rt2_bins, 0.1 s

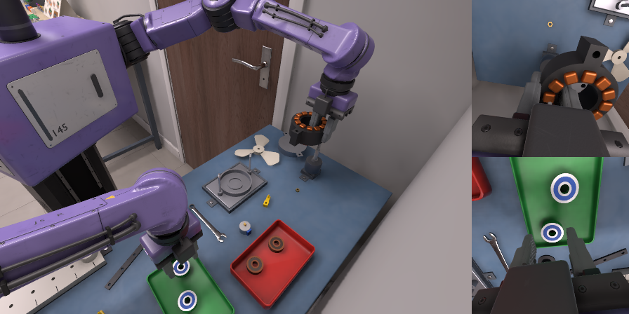R 460 -135 53, 0 1 -100, -38 -93 -1, 46. L 645 252 173, -1 0 -100, -93 37 1, 28. Base. Camera 646 -289 544, -29 67 -68, 91 41 1

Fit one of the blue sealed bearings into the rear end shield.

0 128 128 127 128 128 128 131 128 128 128 128 128 128 255 128 128 128
